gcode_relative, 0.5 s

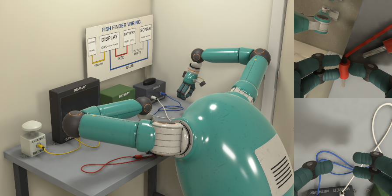R 483 -451 85, 23 11 -97, -6 99 10, 27, tips 0 -23 129, 12 22 130, -12 22 130. L 303 4 11, -13 -24 -96, 96 23 -18, 10, tips 0 16 128, 12 -11 130, -12 -11 130. Base. Camera -684 1293 869, 59 -73 -35, -77 -63 1

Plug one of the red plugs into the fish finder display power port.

T1 G91 G1 X0.0 Y0.0 Z0.0 A0.0 B0.0 C0.0 S27.6
T2 G91 G1 X0.3 Y-0.4 Z21.8 A0.0 B0.0 C0.0 S0.0
T2 M100 (thumb) 0.0 1.9 0.8
T2 M100 (middle) 0.0 -2.4 0.5
